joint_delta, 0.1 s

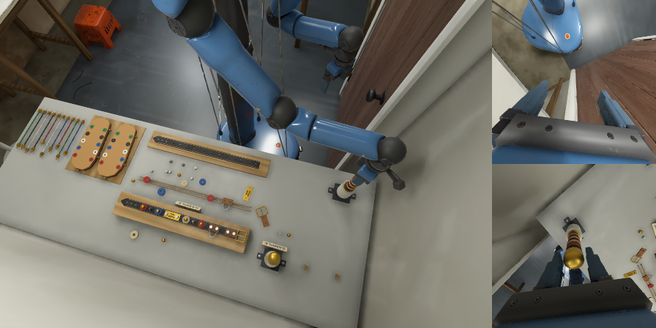R joints -27 37 65 0 -103 -165, 585 40 1037, -1 0 -100, 21 -98 0, 44. L joints 8 -30 142 0 -112 -8, 237 238 1025, 0 0 -100, 0 100 0, 94. Torso joints 831. Base. Camera 607 -420 1953, -30 18 -94, 59 80 -4

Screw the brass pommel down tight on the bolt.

R500499500500500501480 B500500500
